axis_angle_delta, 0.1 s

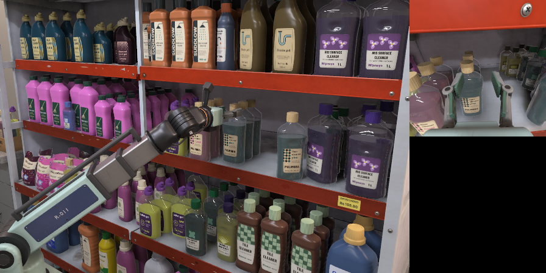R 623 -373 1298, 100 -7 -1, -7 -100 0, 57. Base. Camera -413 -1030 1530, 78 57 -25, 59 -81 0

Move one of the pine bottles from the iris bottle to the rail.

position: -2.5 -6.8 0.1; rotation: 0.00 0.00 1.00 6.0
base: 0.0 0.0 0.0
